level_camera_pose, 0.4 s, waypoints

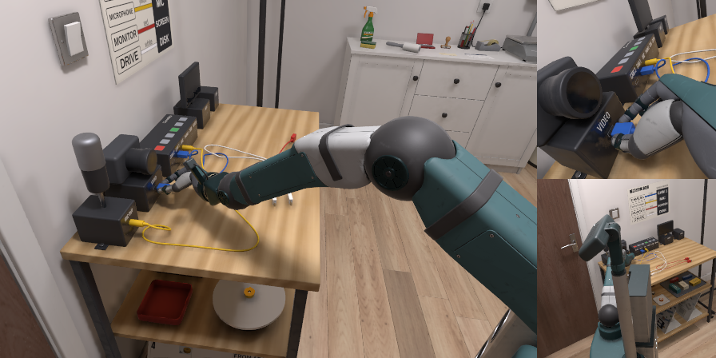R -227 479 674, -90 44 4, 7 5 100, 5, tips 13 34 123, 16 64 126, 7 45 62. Base. Camera 525, 3 55 83, 100 -5 0
R443620418410544504507505600005t500500500i500500500m500500500 B500500500

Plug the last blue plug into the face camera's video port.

R441620417410544503506505600000t504521492i503476491 B500500499
